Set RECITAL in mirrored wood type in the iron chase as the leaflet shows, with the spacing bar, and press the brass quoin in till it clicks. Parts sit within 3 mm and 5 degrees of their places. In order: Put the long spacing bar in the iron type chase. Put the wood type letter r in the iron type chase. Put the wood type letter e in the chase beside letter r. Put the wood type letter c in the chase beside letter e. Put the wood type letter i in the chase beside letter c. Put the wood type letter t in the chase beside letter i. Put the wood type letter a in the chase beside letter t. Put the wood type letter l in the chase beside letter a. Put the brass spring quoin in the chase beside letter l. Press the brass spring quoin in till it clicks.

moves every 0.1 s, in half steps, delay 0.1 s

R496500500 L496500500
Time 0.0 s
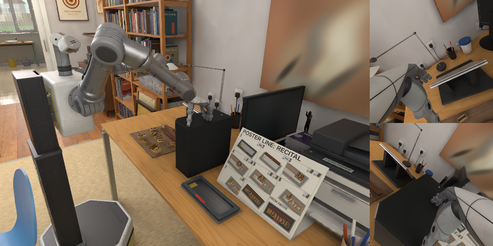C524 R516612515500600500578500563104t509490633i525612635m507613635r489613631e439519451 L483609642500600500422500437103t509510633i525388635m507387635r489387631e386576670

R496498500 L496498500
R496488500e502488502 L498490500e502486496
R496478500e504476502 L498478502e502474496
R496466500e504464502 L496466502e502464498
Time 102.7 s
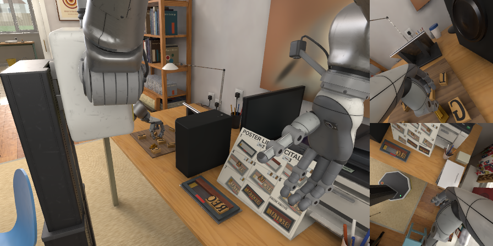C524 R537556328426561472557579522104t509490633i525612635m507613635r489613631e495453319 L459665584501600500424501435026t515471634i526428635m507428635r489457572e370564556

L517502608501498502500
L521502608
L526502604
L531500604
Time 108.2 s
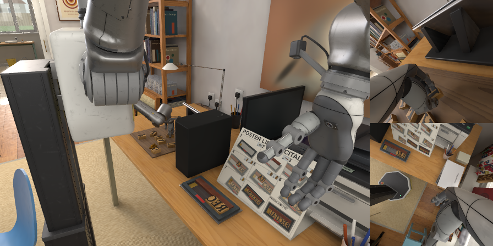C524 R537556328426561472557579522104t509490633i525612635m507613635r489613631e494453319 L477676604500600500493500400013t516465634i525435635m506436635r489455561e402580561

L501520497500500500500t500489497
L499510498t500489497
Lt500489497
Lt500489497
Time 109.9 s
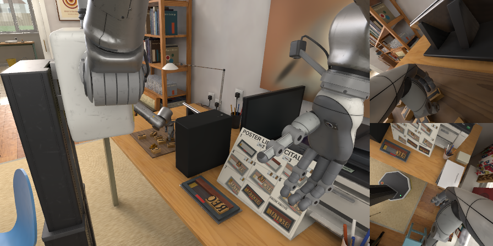C524 R537556328426561472557579522104t509490633i525612635m507613635r489613631e494453319 L478678604500600500493500400039t514477634i525422635m507422635r489454565e403581560

L497474499502548499500t499506500r500502504
L497486499502564499500e471448521
L497494499503570498500e476452518
L497500499503570498500
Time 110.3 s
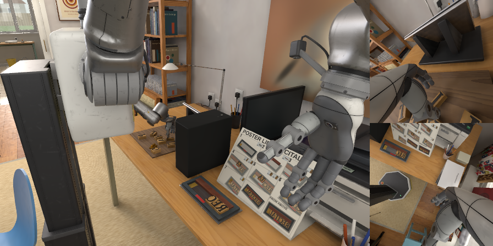C524 R536556328426561472557579522104t509490633i525612635m507613635r489613631e494453319 L478673604500600501464501407058t513487634i525412635m507412635r489457571e397572564

L497502499501572497500
L497502499501572497500
L497500499501572497500
L494502499500572496500
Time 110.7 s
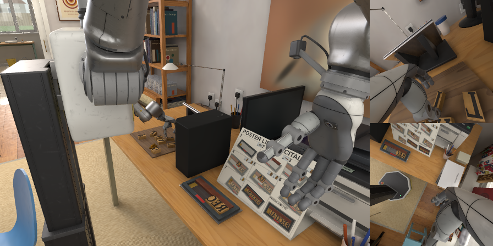C524 R537556328426561472557579522104t509490633i525612635m507613635r489613631e495453319 L478672604502600503422503438059t512487634i525412635m507412635r489457571e394568565

L496500500500570496500
L497502499500564496500
L499502498498556497500
L497502499499542498500
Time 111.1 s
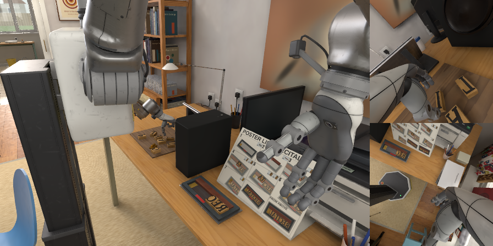C524 R536556328426561472557579522104t509490633i525612635m507613635r489613631e495453319 L478672603506600501401506488059t512487634i525412635m507412635r489457571e396571564

L497500499499528498500
L499500498499514498500
L500500500500506500500
hold
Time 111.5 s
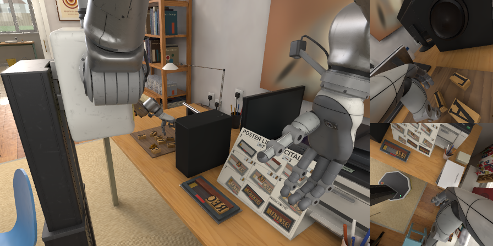C524 R537556328426561472557579522104t509490633i525612635m507613635r489613631e494453319 L478672603507600500400507506059t512487634i525412635m507412635r489457571e399572565

hold
hold
L495514496
L494528494500498500500
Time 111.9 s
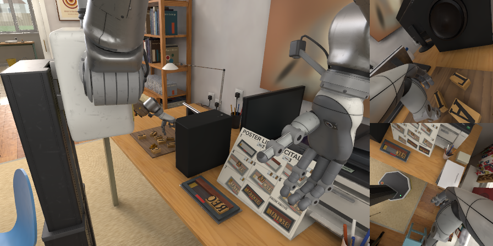C524 R537556328426561472557579522104t509490633i525612635m507613635r489613631e495453319 L478672604506600500400506507059t512487634i525412635m507412635r489457571e399572565

L496532493
L498526497
L499516498
hold
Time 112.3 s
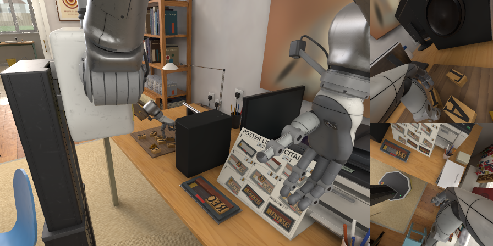C524 R537556328426561472557579522104t509490633i525612635m507613635r489613631e494453319 L477678603506600500400506506059t512487634i525412635m507412635r489457571e401577562

hold
hold
Lt501496500i500503500m500503500
L497502499t501494500i500505500m500505500
Li500505500m500505500
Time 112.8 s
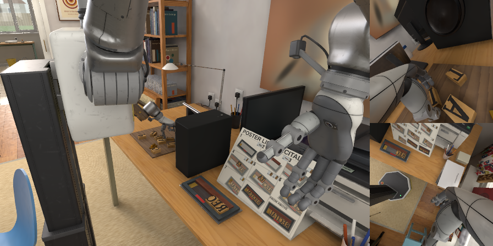C524 R537556328426561472557579522104t509490633i525612635m507613635r489613631e495453319 L477679603506600500400506506053t513484634i525414635m507415635r489457571e401577562

L500502500t501496500i500505500m500505500
Lt500501500i500504500m500505500
L499498498t499500500i500499500m501500500
L497482499t500494499i500501500m500501499r500500499
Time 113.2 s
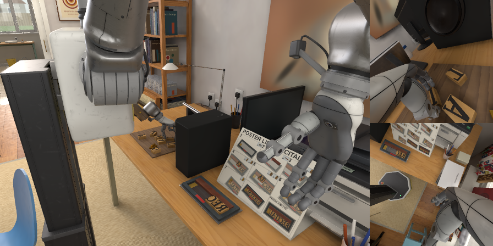C524 R537556328426561472557579522104t509490633i525612635m507613635r489613631e495453319 L477679603506600500400506506048t513483634i525418635m507418635r489457571e401577562

L499462498t501487499i500503500m500503499r500500497
L498442489500498500500t501486498i500506499m500506498
L498434475500494500500t501488498r500500497
L494452442499486498500t501488498i499508499m500508498r500500497
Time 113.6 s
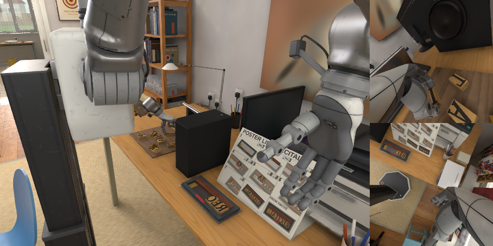C524 R537556328426561472557579522104t509490633i525612635m507613635r489613631e495453319 L477670602506600500400506505046t514480634i526418635m507417635r489457568e397570565

L488476410499480498500t501487498r500500497
L477492396499480498500t501487498m499507499r500500497
L468498394499484498500t501487498r500499497
L464502395500486500500t501487498r500499497
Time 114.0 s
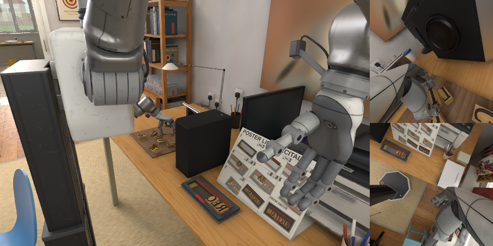C524 R536556328426561472557579522104t509490633i525612635m507613635r489613631e495453319 L473664583506600501401506491046t513480634i526418635m507418635r489457564e384562564

L463504398500488500500t501487498i499506499
L465504397499490498500t500492499i500504500m500506499r500499498
L468504395499492498500t499495500i500504500e458504472
L477502412498494501500t499506502i501499501m501499502r500501510e475502483
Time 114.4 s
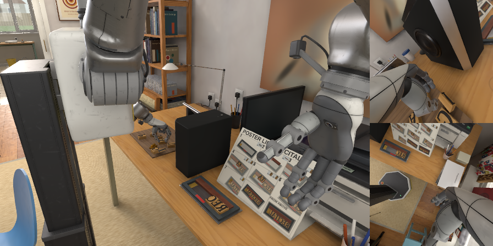C524 R537556328426561472557579522104t509490633i525612635m507613635r489613631e495453319 L466664561506600501402506482023t516466632i525426635m506427634r489455561e371563557

L490504454t499504502i501501501m501501502e488500493
Lt500501501i500503500m500502501e498496501
Lt500497500i500505500m500505500
Lt501496500i500505500m500505500
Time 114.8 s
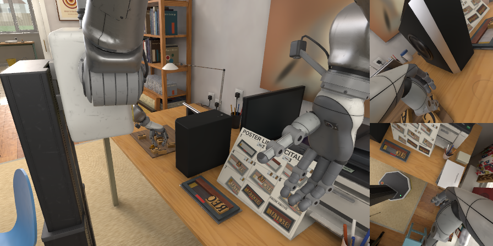C524 R537556328426561472557579522104t509490633i525612635m507613635r489613631e495453319 L464664553506600501402506481022t515468634i525430635m507429635r489456572e368564554

Li500504500m500505500
Lt500497500i500505500m500505500
Lt500497500i500505500m500505500
Lt500497500i500505500m500505500
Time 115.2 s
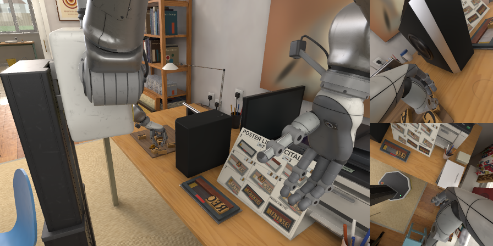C524 R537556328426561472557579522104t509490633i525612635m507613635r489613631e495453319 L464664553506600501402506481014t516465634i526435635m507435635r489456572e368564554

Lt500497500i500505500m500505500
Lt500497500i500505500m500505500
Lt501497500i500505500m500505500
Lt501497501i500505500m500505500
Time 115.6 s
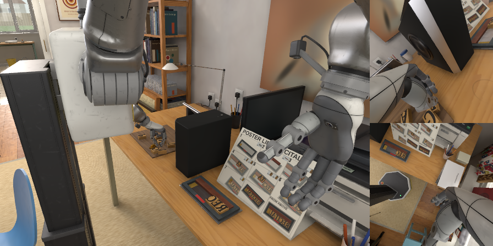C524 R537556328426561472557579522104t509490633i525612635m507613635r489613631e495453319 L464665553506600501402506481002t517461634i526442636m507442636r489456572e368564554

Lt500500501i500497500m500496500
L500502500500512500500t499505500i500491500m500490500
L500502504500526500500t499508500i500486501m500487500
L503502508501540502500t499509499i500488500m500489500
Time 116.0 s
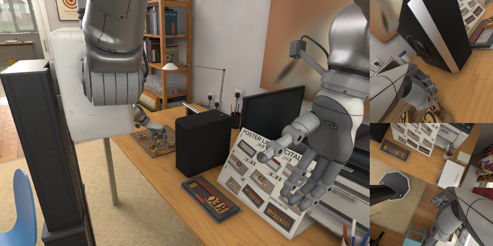C524 R537556328426561472557579522104t509490633i525612635m507613635r489613631e495453319 L464665553506600500401506490013t516464635i526435636m507434635r489456572e369563555

L504502510499554503500
L503502512499564503500
L504500514499568503500t500502500
L504500514499570503500
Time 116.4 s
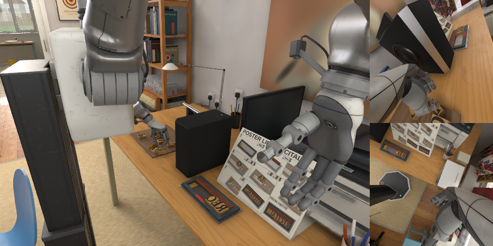C524 R537556328426561472557579522104t509490633i525612635m507613635r489613631e495453319 L465665556504600499406504533026t515470634i526428635m507428635r489456572e379557563

L504500514499572503500
L504502514500572504500
L504502514502572503500e564502523
L504504514502572503500
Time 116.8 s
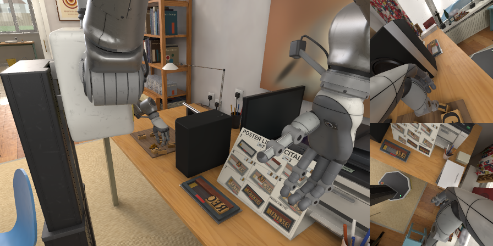C524 R537556328426561472557579522104t509490633i525612635m507613635r489613631e495453319 L466665559502600499436502577026t515471634i526428635m507428635r489456572e393557569

L503508512502570503500
L505518511502564503500
L505532508499556503500
L503536505499536503500
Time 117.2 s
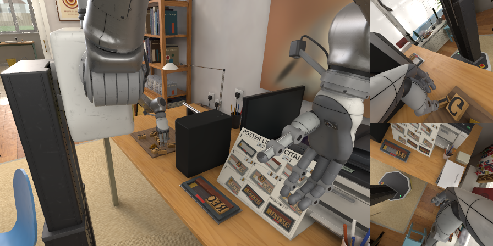C524 R537556328426561472557579522104t509490633i525612635m507613635r489613631e494453319 L467669561501600500477500597026t515471634i526428635m507428635r489456572e406562571

L501534502501516502500
L499522498
L498510497501502502500
L497504499
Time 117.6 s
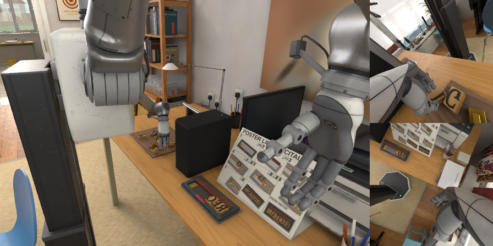C524 R536556328426561472557579522104t509490633i525612635m507613635r489613631e494453319 L468673562500600500485500599026t515471634i526428635m507428635r489456572e409566570

hold
hold
hold
hold
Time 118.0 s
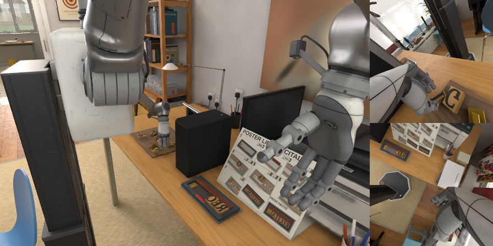C524 R537556328426561472557579522104t509490633i525612635m507613635r489613631e494453319 L468674562500600500485500599026t515471634i526428635m507428635r489456572e410566570

L496514498
L492526498500502500500
L493532497
L496528498
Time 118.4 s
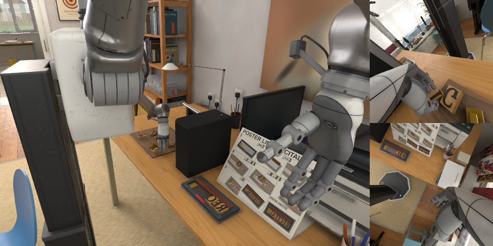C524 R537556328426561472557579522104t509490633i525612635m507613635r489613631e494453319 L467677562500600500486500599026t515471634i526428635m507428635r489456572e410568569

L499516498
hold
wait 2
L497504499t500497500i500504500m500504500
Lt501496500i500505500m500505500
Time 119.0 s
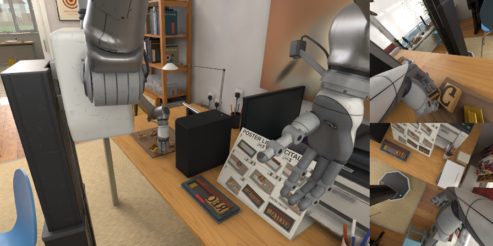C524 R537556328426561472557579522104t509490633i525612635m507613635r489613631e494453319 L467680562500600500486500599026t515471634i526428635m507428635r489456572e411571568

Lt501496500i500505500m500505500
L500502500t501496500i500505500m500505500
Li500505500m500505500
L499498498t500501500m500506500
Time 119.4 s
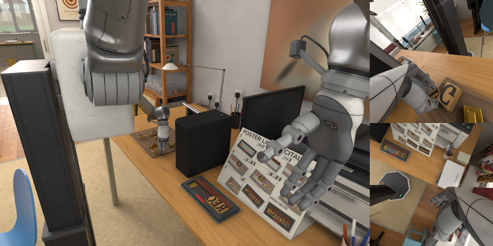C524 R537556328426561472557579522104t509490633i525612635m507613635r489613631e494453319 L467680562500600500486500599016t516466634i526434636m507434636r489456572e411571567

L499482498t500497499i499502499m500502499r500500499
L499462498t501490497i499503498m500502497r500500497
L494444487500496500500t502485496i499504498m499503497
L486436471499490498500t501487497r500500497
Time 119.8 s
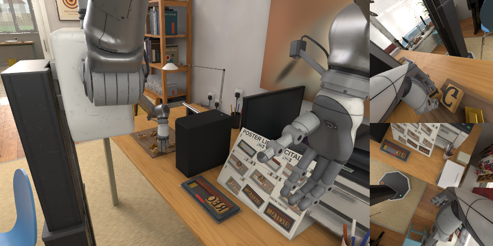C524 R537556328426561472557579522104t509490633i525612635m507613635r489613631e494453319 L467674561500600501486499599014t516466634i525435635m507436635r489456570e408565570

L473452443499482498500t501489497i499506498m500506498r500500497
L464476421499474498500t501489497m500506498r500500497
L462506415499472498500t501489497r500500497
L465530423497474499500t500489497r500499497
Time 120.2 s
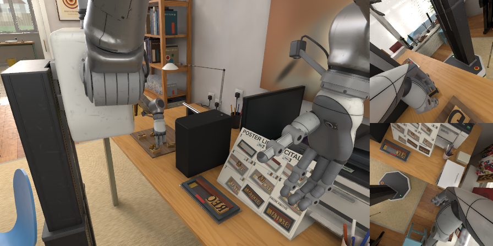C524 R537556328426561472557579522104t509490633i525612635m507613635r489613631e494453319 L462666551500600501474499596013t516465634i525435635m507435635r489456566e399557571

L476552444498482501500t500489497r500499497
L487562468500490500500t500489497r500499497
L493554485499496498500t500489497
L497538495t500489497r500499498
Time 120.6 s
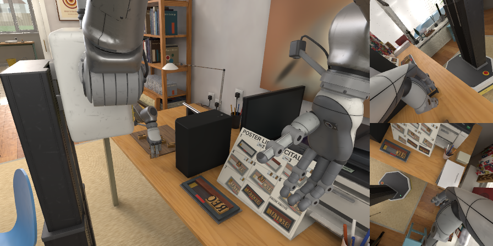C524 R537556328426561472557579522104t509490633i525612635m507613635r489613631e495453319 L457677538500600500460500592013t516465634i525435635m507436635r489455562e394565567

L499526498t500489497
L497520499t500489497r499499499
L499512498t500489497
Lt500489497
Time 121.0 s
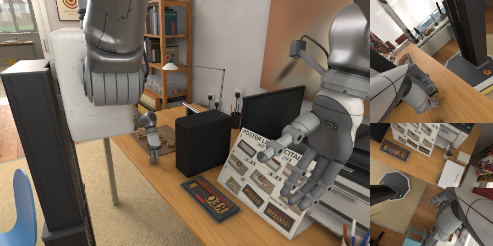C524 R537556328426561472557579522104t509490633i525612635m507613635r489613631e494453319 L457681538500600500460500592013t516465634i525435635m507436635r489454561e395568565

Lt500489497
Lt500489497
Lt500489497
Lt500489497
L497502499t500489497m500505498
Lt500489497
L498502501t500489497
Lt500489497
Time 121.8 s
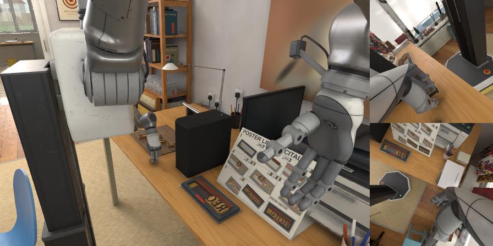C524 R537556328426561472557579522104t509490633i525612635m507613635r489613631e494453319 L456682539500600500460500592013t516465634i525435635m507436635r488454560e395569565

Lt500489497
Lt500489497
L499502498t500494498i500503499m500503499
L499504498t500501500i500501500m500501500
Li500499500m500499500
hold
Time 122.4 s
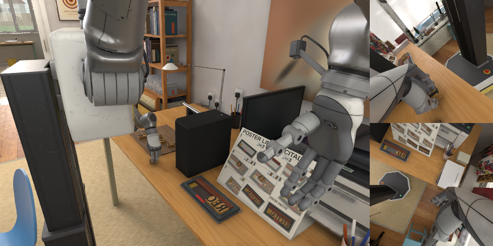C524 R537556328426561472557579522104t509490633i525612635m507613635r489613631e494453319 L456682538500600500460500592015t516467634i526435635m507435635r488454560e395569565

Lt500500499i500498500m500499500
Lt500501500m500498500
Lt499505500i500495500m500495500r500500501
Lt499508500i500492500m500490500r500502505
